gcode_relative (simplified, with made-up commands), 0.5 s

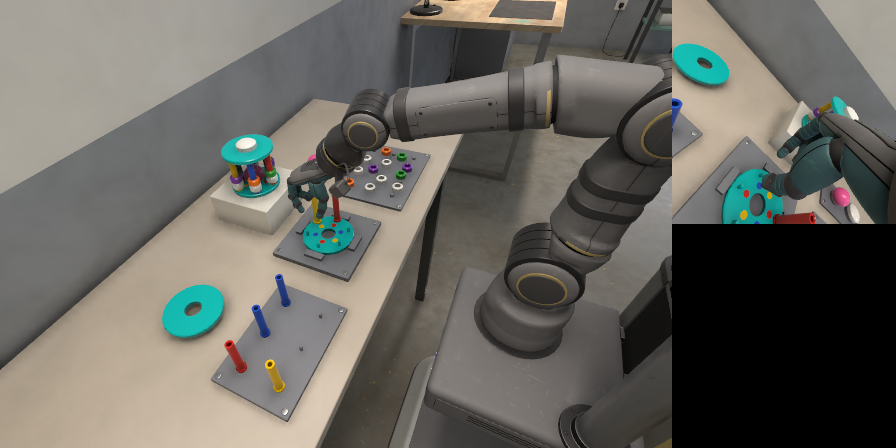R 443 53 127, 2 0 -100, 100 -1 2, 14, tips 13 21 105, 13 58 106, 5 37 63. Base. Camera 163 454 545, 36 -63 -68, -90 -44 -7

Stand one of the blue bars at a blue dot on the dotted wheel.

G91 G1 X-2.8 Y96.4 Z-13.3 A0.1 B0.8 C-0.1 S14.0
